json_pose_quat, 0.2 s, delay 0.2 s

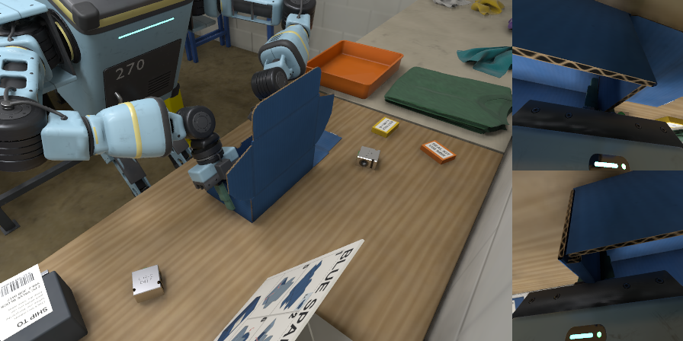R 550 -132 24, 44 -1 -90, 2 100 0, 10. L 564 106 18, 42 0 -91, 0 100 0, 2. Base. Camera 937 -479 595, -49 55 -68, 77 64 -4
{"right": {"position": [0.550, -0.132, 0.024], "rotation": [0.226, 0.011, 0.974, -0.003], "gripper": 0.010}, "left": {"position": [0.564, 0.106, 0.018], "rotation": [0.214, 0.000, 0.977, 0.000], "gripper": 0.002}, "base": [0.000, 0.000, 0.000]}

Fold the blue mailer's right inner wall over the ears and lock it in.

{"right": {"position": [0.553, -0.136, 0.007], "rotation": [0.233, 0.010, 0.972, -0.006], "gripper": 0.000}, "left": {"position": [0.566, 0.106, 0.017], "gripper": 0.022}}
